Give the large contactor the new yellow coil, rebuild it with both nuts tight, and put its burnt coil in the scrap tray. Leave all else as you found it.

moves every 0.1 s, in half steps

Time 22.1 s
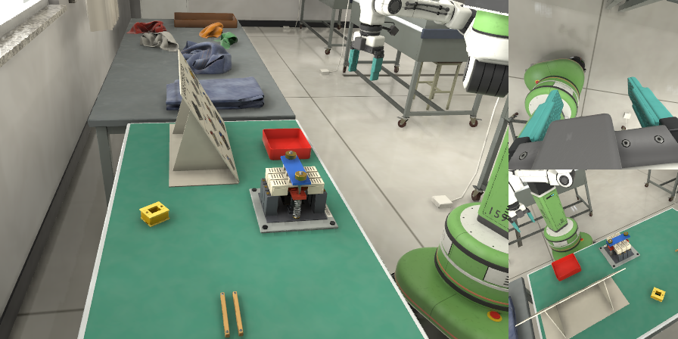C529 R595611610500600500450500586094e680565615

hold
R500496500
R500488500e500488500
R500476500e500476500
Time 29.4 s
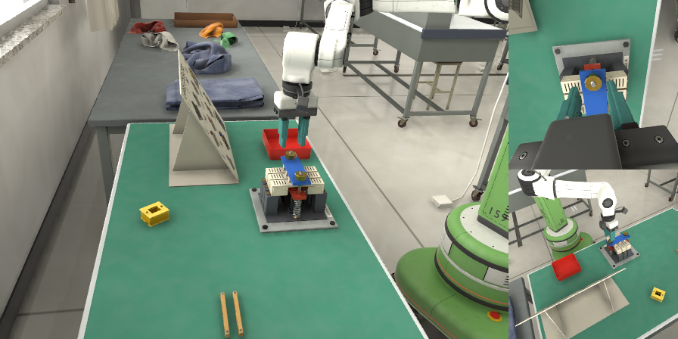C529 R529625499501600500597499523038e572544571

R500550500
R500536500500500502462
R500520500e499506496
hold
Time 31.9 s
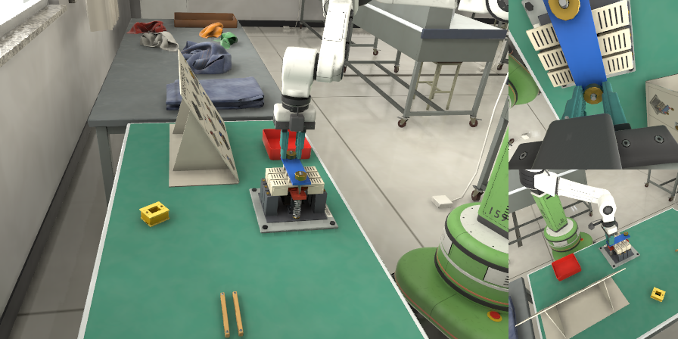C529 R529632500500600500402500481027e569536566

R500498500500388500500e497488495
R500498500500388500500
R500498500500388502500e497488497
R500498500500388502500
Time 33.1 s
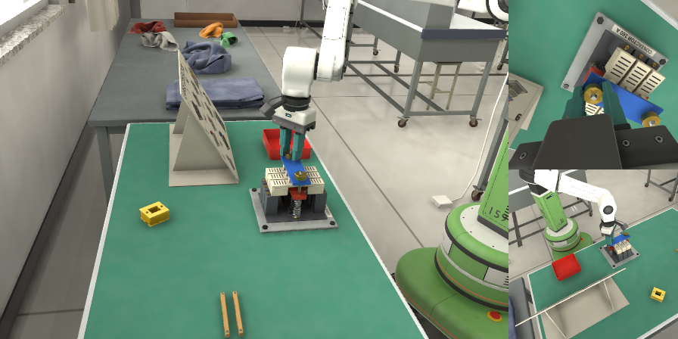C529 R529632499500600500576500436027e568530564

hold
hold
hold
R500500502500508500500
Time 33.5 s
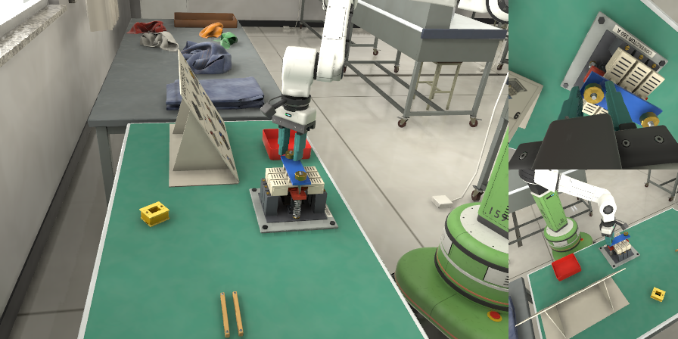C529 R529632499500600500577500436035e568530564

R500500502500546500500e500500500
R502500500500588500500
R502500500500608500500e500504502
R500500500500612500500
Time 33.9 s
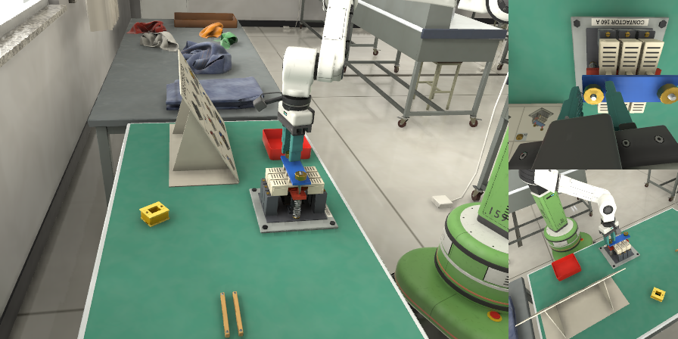C529 R529632500500600500524500403035e568531564

R500498500500612500500
R500498500500612500500e500510502
R500500500500612500500
R500500500500612500500e499506504
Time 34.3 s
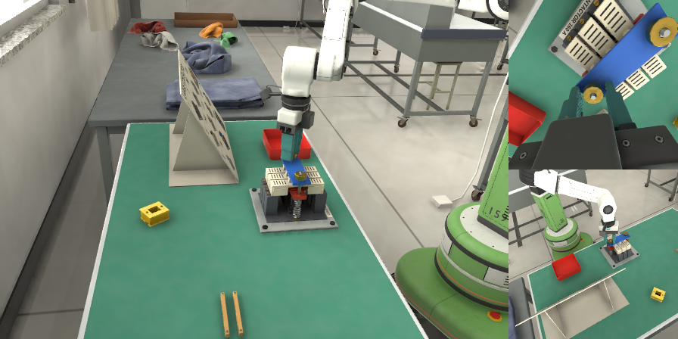C529 R529632499500600500445500417035e569533565

R502500500500612500500
R500498500500612500500e501506504
R500500500500612500500
R500500500500612500500e500512502
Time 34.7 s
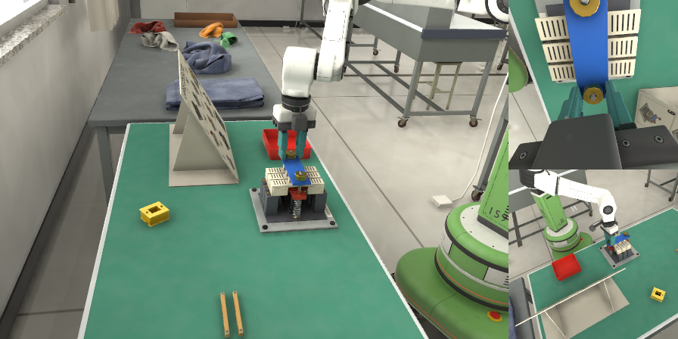C529 R529632499500600500401500484035e569535566

R500498500500612500500
R500500502500612500500e504512507
R500500502500612500500
R502498500500612500500e503510505
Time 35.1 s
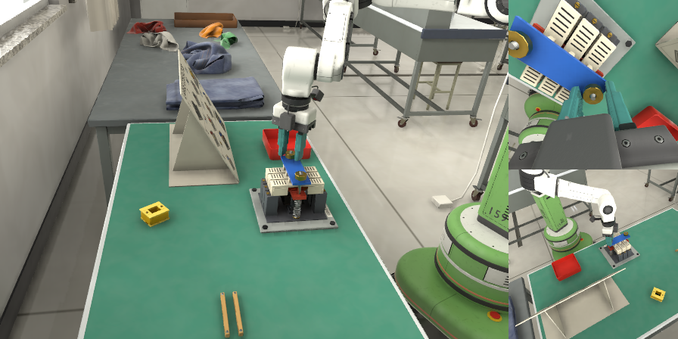C529 R529632500500600500421500562035e570538567

R502498500500612500500
R500500500500612500500e503516503
R500502500500612500500e503516503
R500500500500612500500
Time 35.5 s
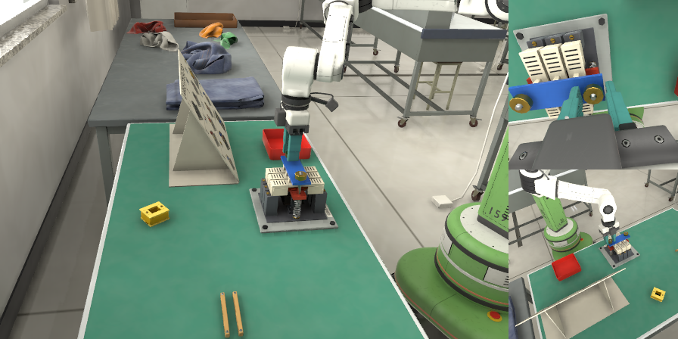C529 R529632500500600500492500600035e570541568

R500500500498612500500e503518503
R500498500500612500500
R500498500500610500500e506516507
R502500500500610500500
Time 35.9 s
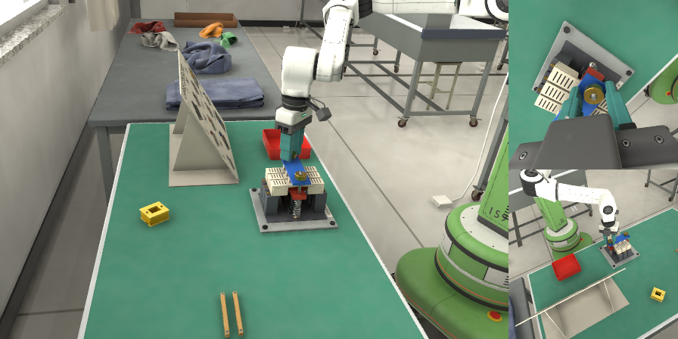C529 R529632500500600500567500574035e571545569

R500500500500612500500e505518505
R500500500500606500500
R500498500500566502500
R502498500500524502500
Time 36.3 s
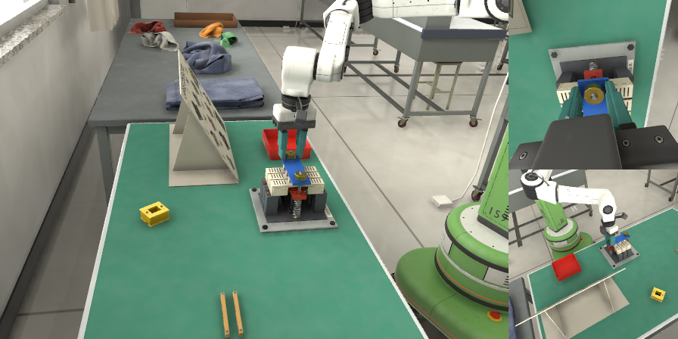C529 R529632499500600500597500523035e572549570

R502500500500504500500
R500500500500500500465
R500500500
hold
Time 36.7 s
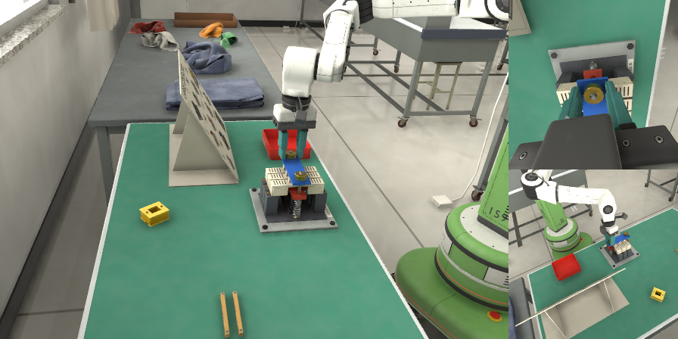C529 R529632499500600500598500522035e572549570

hold
hold
hold
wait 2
R500500500500454500500e495488495
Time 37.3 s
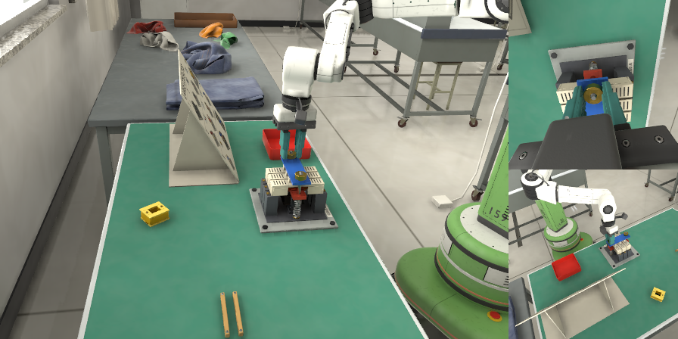C529 R529632499500600500597500522026e572549570

R500500500500408500500
R500500500500390500500e495478497
R500500500500388500500
R500500500500388500500e495476495
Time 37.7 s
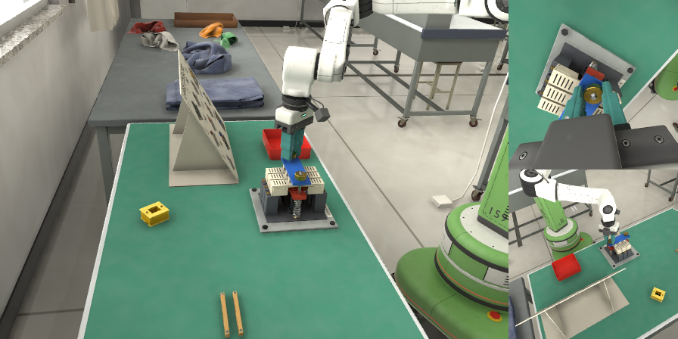C529 R529632499500600500557500582026e571545570

R500500500502388500500
R500500500502388500500
R500500500502388500500e494480491
R500500500502388500500
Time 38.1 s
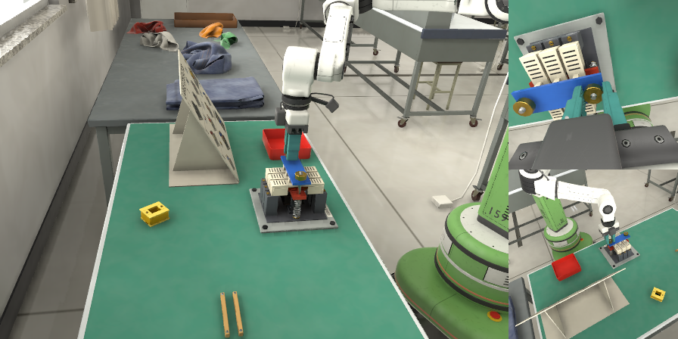C529 R529632499500600500479500598026e570541568

R500500500502388500500e497482495
R500500500500388500500
R500500500500388500500e497486495
R500500500500388500500
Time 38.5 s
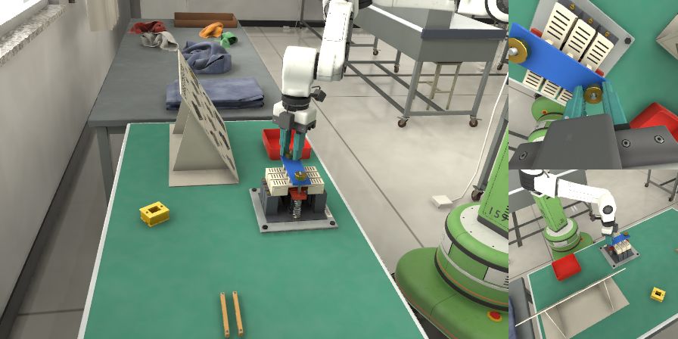C529 R529632500500600500414500551026e570538567

R500500500500388500500e496484493
R500500500500388502500
R500500500500388502500e497484495
R500500500500388502500
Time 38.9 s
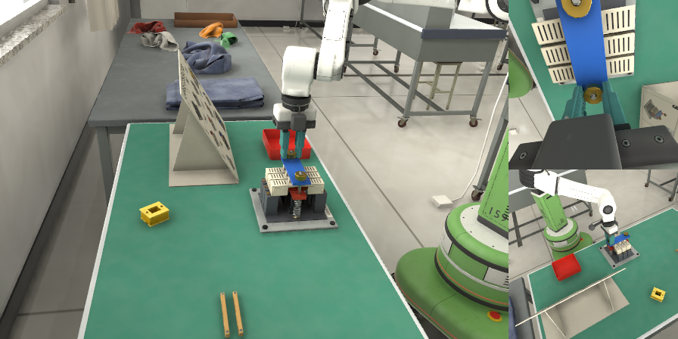C529 R529632500500600500404500471026e569535566

R500500500500388500500
R500500500500388500500e497490497
R500500500500388502500
R500500500500388502500
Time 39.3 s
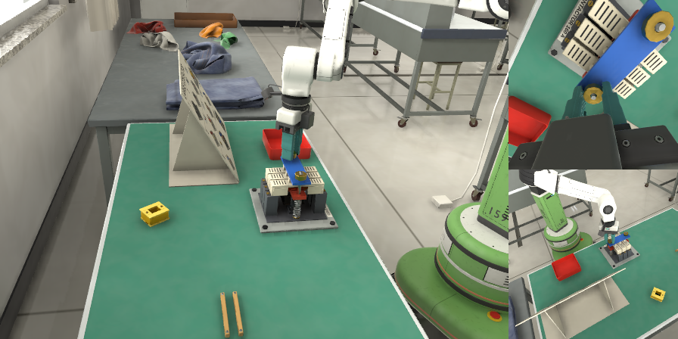C529 R529632500500600500456500410026e569533565

R500500500500388500500e499486496
R500500500500388500500
R500500500500388500500
R500500500500388500500e499488496
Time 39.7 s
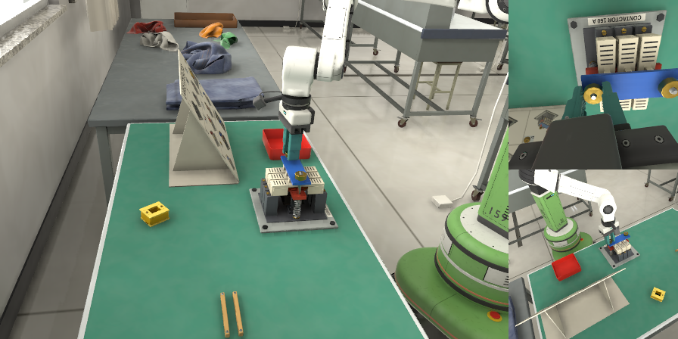C529 R529631499500600500536500407026e568531564

R500500500500396500514
R500500500500434500509
R500500500500474500500
hold
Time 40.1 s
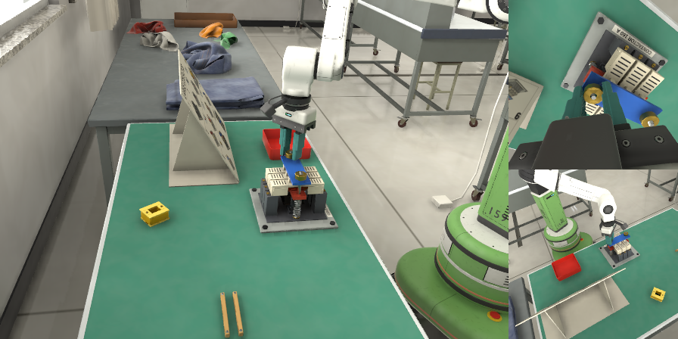C529 R529631499500600500577500436026e568530564

hold
hold
R500498500500508500500
R500498500500546500500
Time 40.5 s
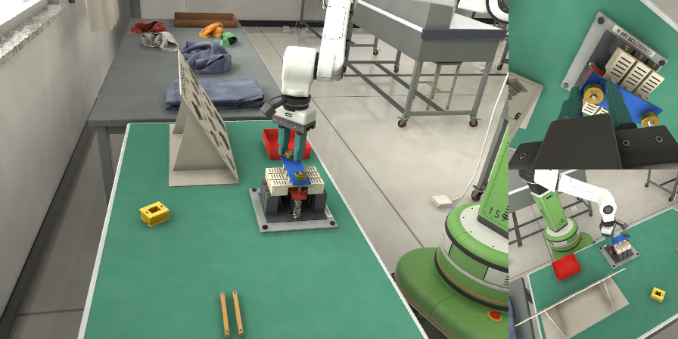C529 R529632499500600500576500434035e568530564

R500498500500588500500e500500500
R500500500500608500500
R500500500500612500500
R502500501500612500500e501510504
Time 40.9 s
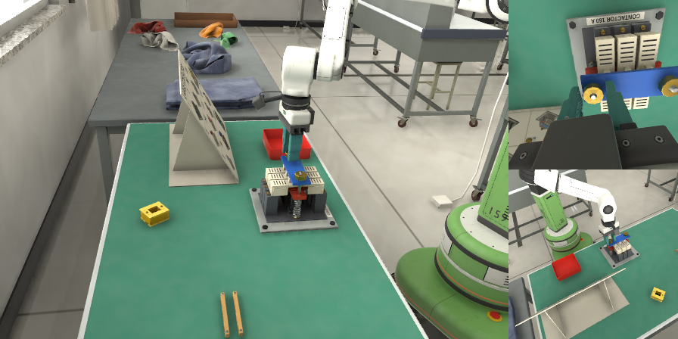C529 R529632499500600500514500401035e568532564

R500498502500612500500
R500500500500612500500e500504500
R502502500500612500500
R500498498500612500500
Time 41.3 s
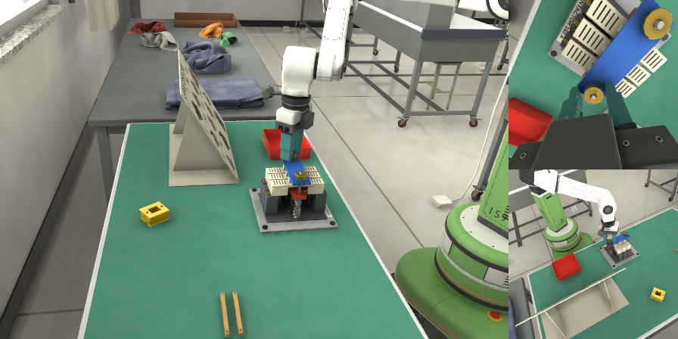C529 R529632500500600500437500423035e569533565

R500498500500612500500e501512506
R500498500500612500500
R502500500500612500500e500508502
R500500502500612500500
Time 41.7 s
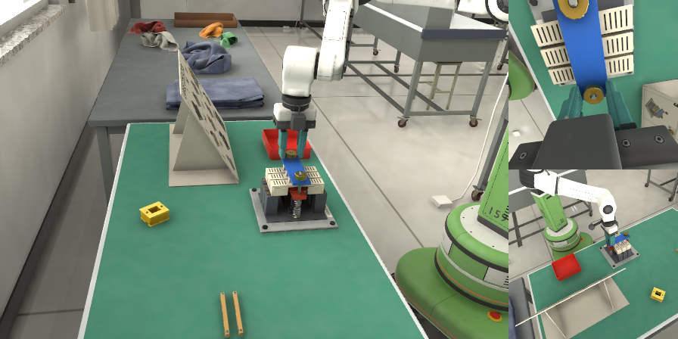C529 R529631499500600500400500494035e569535566

R500500500500610500500e500512502
R500500500500612500500
R500498500500612500500e503508505
R500498502500612500500
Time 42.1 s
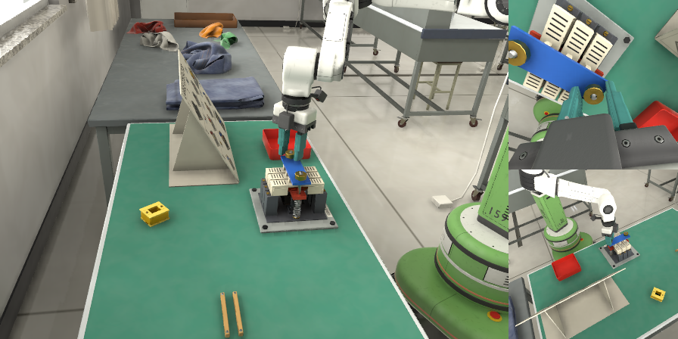C529 R529631500500600500428500569035e570538568

R500500500500612500500
R502502500500612500500e503518503
R500498500500612500500
R500498500498612500500e503512505
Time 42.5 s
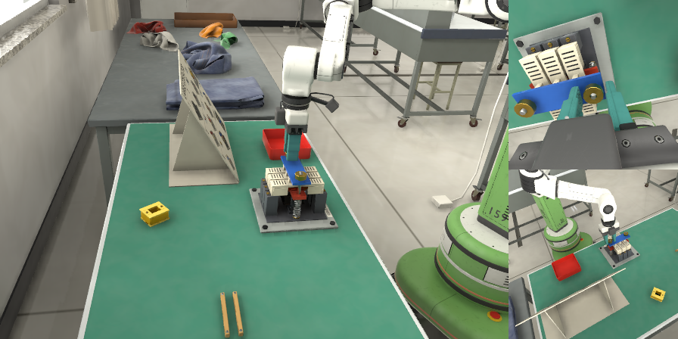C529 R529631500500600500502500600035e571541568

R500500500498612500500
R500500500500612500500e503514503
R500500500500612500500
R500500500500612500500
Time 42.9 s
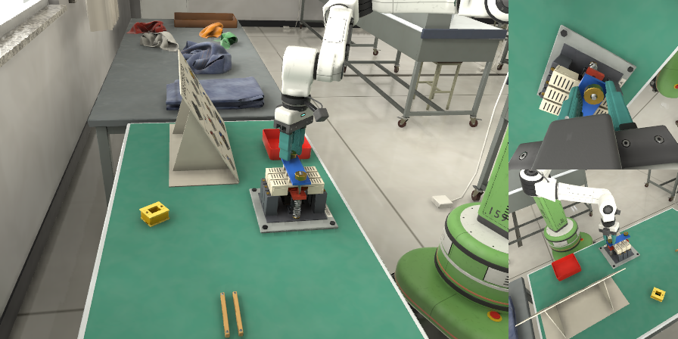C529 R529631499500600500575500566035e571545569

R502500501500604500500e505520505
R502500500500566500500
hold
hold
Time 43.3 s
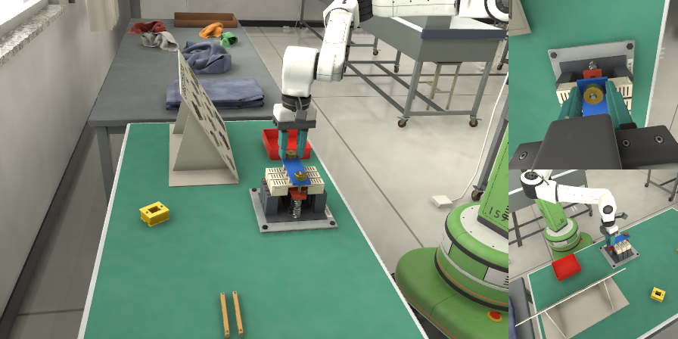C529 R529632499500600500597500522035e572548570

R500498500500500500465
hold
hold
R500500500
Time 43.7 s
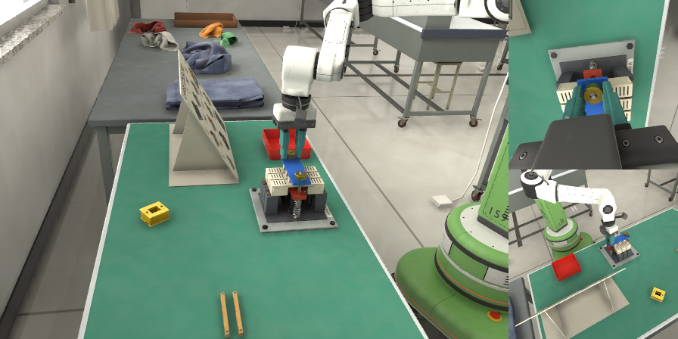C529 R529631499500600500598500522027e572548570

hold
hold
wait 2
R500500500500454500500
R500500500500408500500e495480495
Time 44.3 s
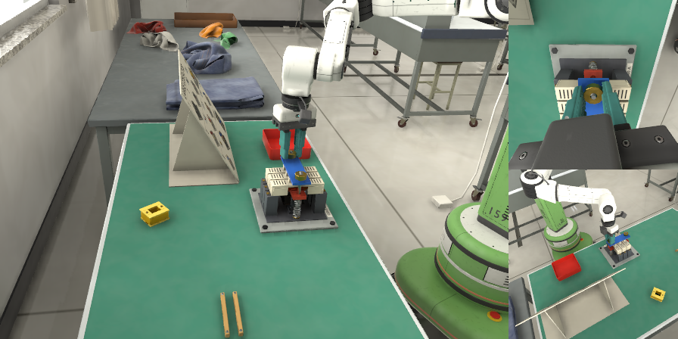C529 R529631499500600500590500543026e572547570

R500500500500390500500
R500500500500388500500e495478495
R500500500500388500500
R500500500500388500500e497484497
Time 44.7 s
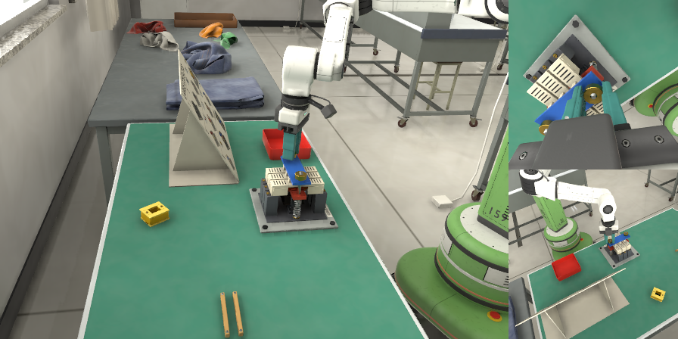C529 R529631499500600500530500595026e571543569

R500500500500388500500
R500500500500388500500e497480497
R500500500500388500500
R500500500500388500500e497482495
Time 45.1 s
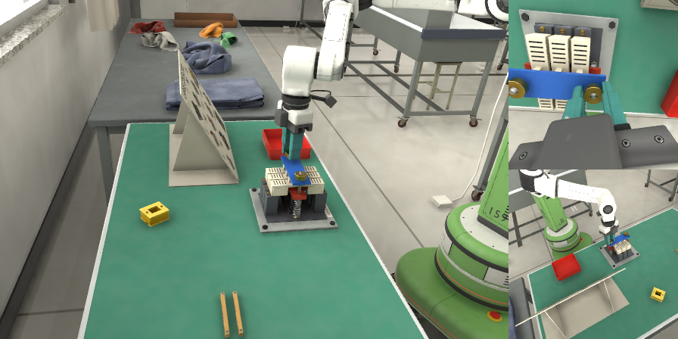C529 R529631499500600500450500587026e570539568

R500500500500388500500
R500500500500388500500e497486495
R500500500500388500500
R500500500500388500500e496484493
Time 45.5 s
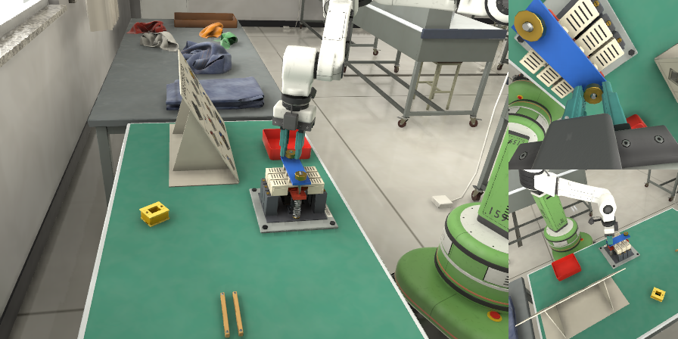C529 R529631500500600500403500522026e569537567

R500500500500388500500
R500500500500388500500
R500500500500388500500e497490497
R500500500500388500500
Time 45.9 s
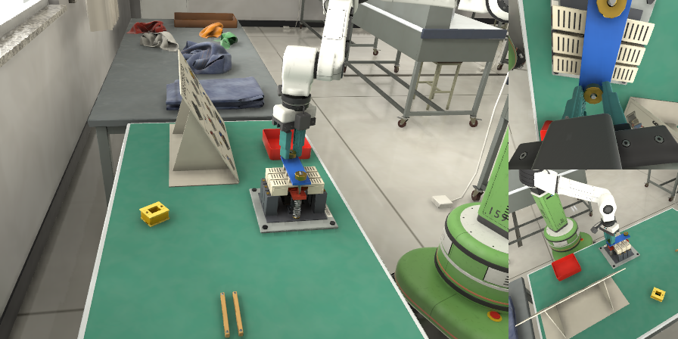C529 R529631500500600500417500443026e569534566

R500500500500388500500
R500500500500388500500
R500500500500388500500
R500500500500388500500e498480490
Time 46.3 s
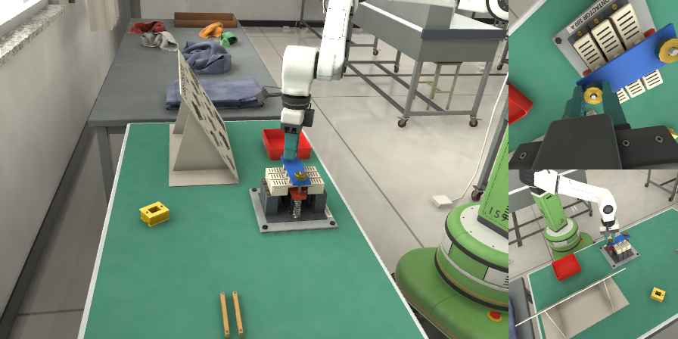C529 R529631499500600500485500401026e569533566

R500500500500388500500
R500500500500388500500e499484496
R500500500500388500500
R500500500500394500515
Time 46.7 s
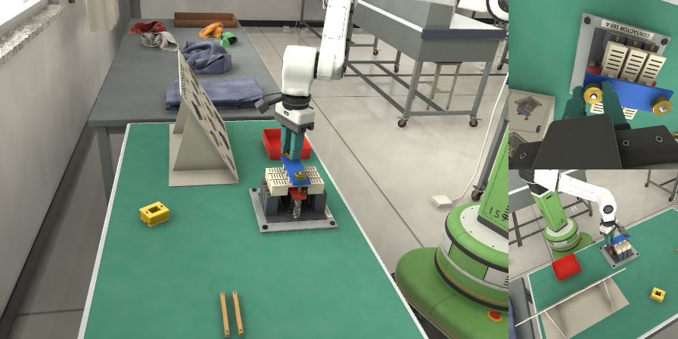C529 R529631499500600500562500422026e568530564

R500500500500434500509e500496498
R500500500500476500500
R500500500500496500500
R500498500500508500500
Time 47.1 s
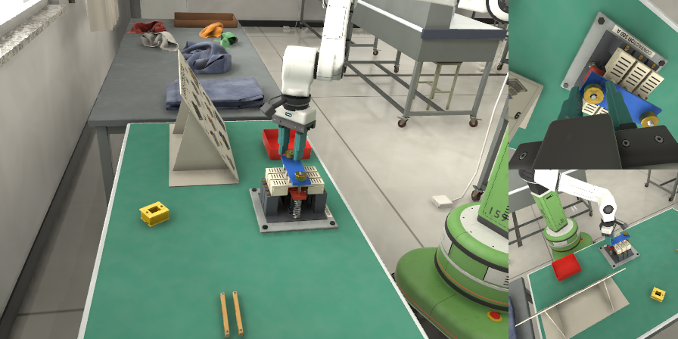C529 R529631499500600500576500436035e568529563

R500498500500546500500
R500500500500586500500e500506502
R500500500500608500500
R502498500500612500500e500506502
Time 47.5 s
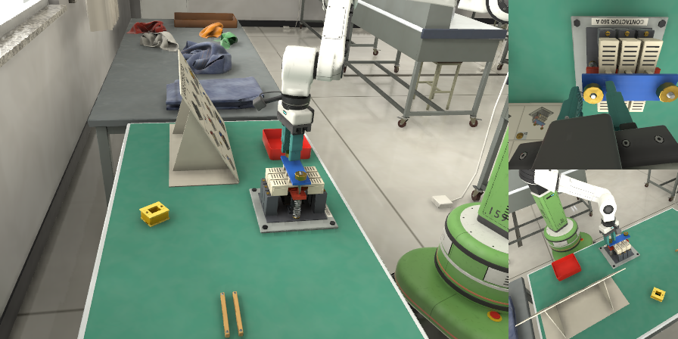C529 R529631499501600500524500403035e568531564

R500498502500612502500
R500500502500612502500e500506502
R500500500500612500500
R500500500500612500500e500510502
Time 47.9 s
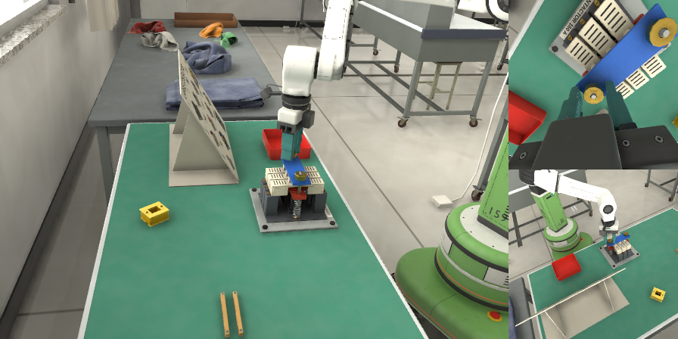C529 R529631500500600500445500416035e569532565

R500500500500612500500
R502500500500612500500e501508506
R500500500500612500500
R500498500500612500500e500506502
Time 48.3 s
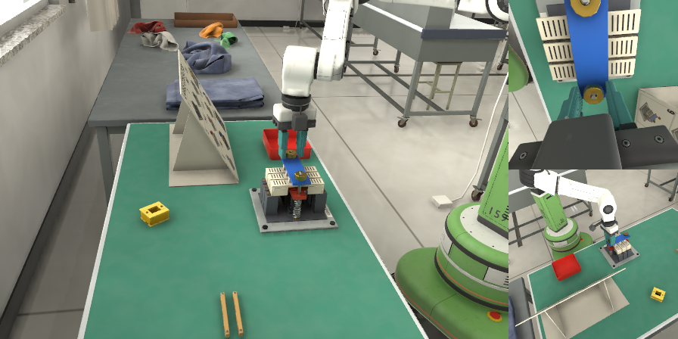C529 R529631499500600500401500484035e569535566

R500498500500612500500
R500500500500612500500e503508505
R500500500500612500500
R500500500500612502500e504514507
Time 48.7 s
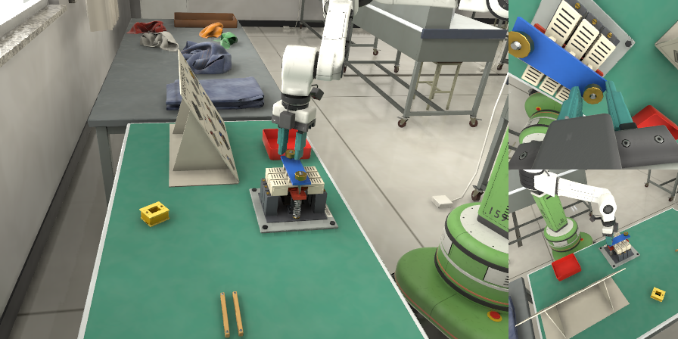C529 R529631499500600500421500562035e569537567

R502500500500612500500
R502498500500612500500e503514505
R500496500498612500500
R500502502500612500500e503514503
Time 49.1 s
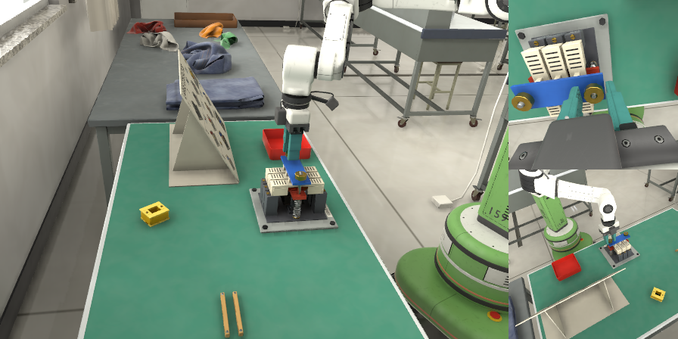C529 R529631500500600500492500600035e570540568

R500502502500612500500
R500498498500610500500e503512503
R500498500500612500500
R500500500500612500500e503514503
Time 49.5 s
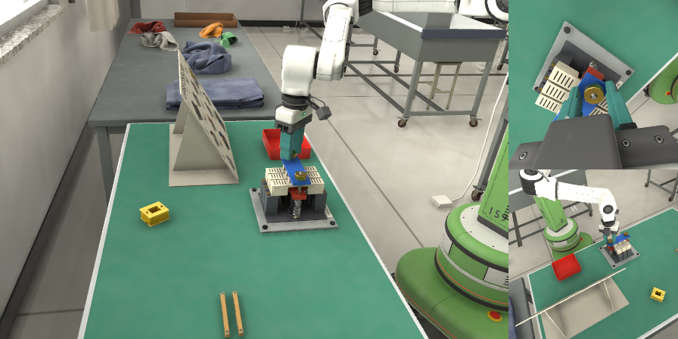C529 R529631500500600500568500574035e571543569

R500500500500612500500
R500498500500604502500
R502500500500566502500
R502500500500524500500
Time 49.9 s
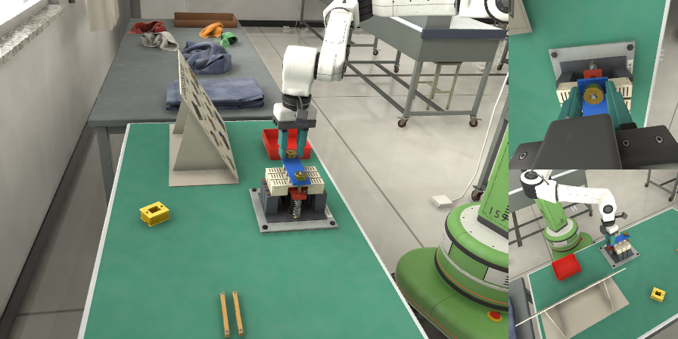C529 R529631499500600500597500523035e572547570

Re500496500
R500500500500500500465
R500500500
hold
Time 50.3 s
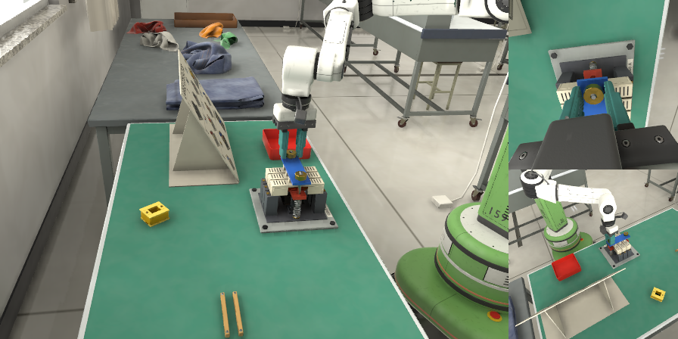C529 R529631500500600500597500522028e572547570

hold
hold
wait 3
R500498500500454500500e498488499
R500498500500408500500
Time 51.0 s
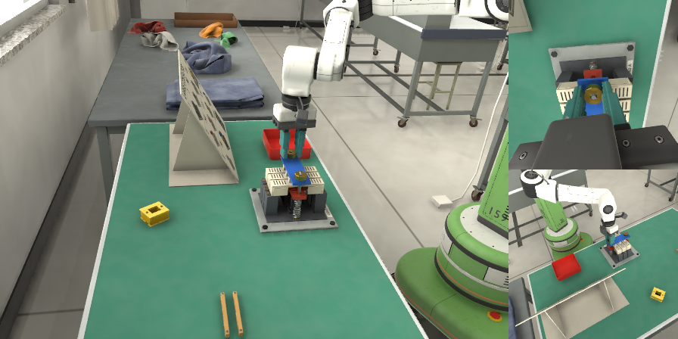C529 R529631500500600500594500534026e572546570

R500498500500390500500e495476497
R500498500500388500500
R500498500500388500500e494482493
R500498500500388500500
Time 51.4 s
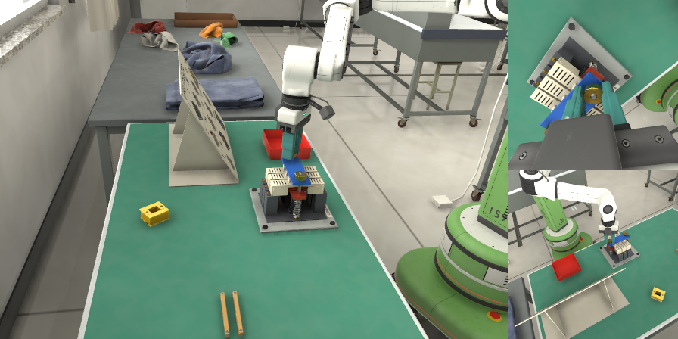C529 R529631499500600500539500592026e571542569

R500498500500388500500e497482497
R500498500500388500500
R500498500502388500500e497480495
R500498500502388500500
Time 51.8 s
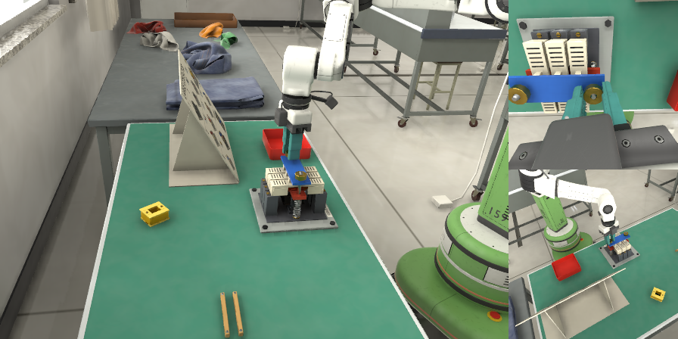C529 R529631499500600500459500591026e570539568

R500498500500388500500e497482495
R500498500500388500500
R500498500502388500500e496486493
R500498500500388500500e496484493
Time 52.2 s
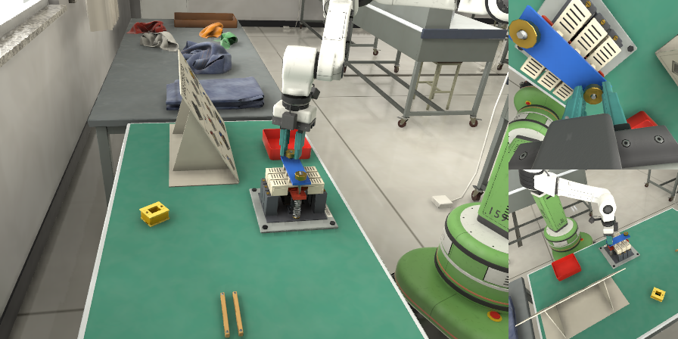C529 R529631499500600500405500532026e569536567

R500498500500388500500
R500498500500388502500e497488497
R500498500500388500500
R500498500500388500500
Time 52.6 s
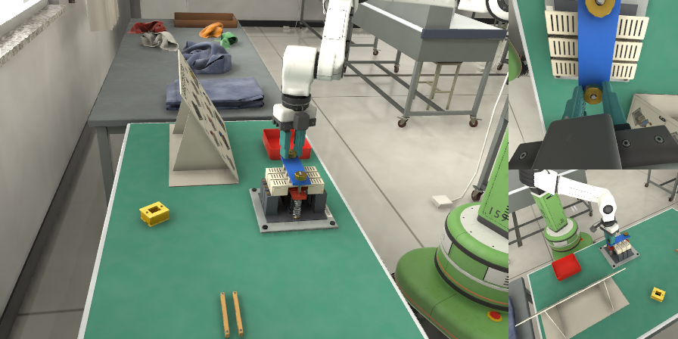C529 R529631499500600500412500452026e569534566

R500498500500388502500
R500498500500388500500
R500498500500388500500e495480489
R500498500500388500500
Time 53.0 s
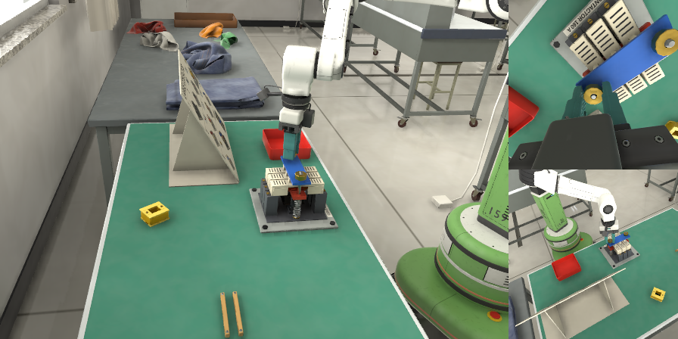C529 R529631499500600500475500403026e569532565

R500498500500388500500
R500498500500388500500e499492496
R500498500500388500500
R500498500500394500515e499488494
